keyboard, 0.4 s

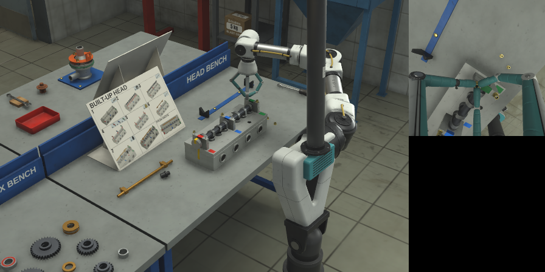R 169 1268 2229, 0 100 0, 83 0 -56, 6, tips 0 -9 166, 8 5 167, -8 5 167. Base. Camera 1388, -1 54 84, 100 2 0

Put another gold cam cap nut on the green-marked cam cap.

> d1 r1 e47 x6 thumb 0 2 -1 index -1 -1 -1 middle 2 -1 -1
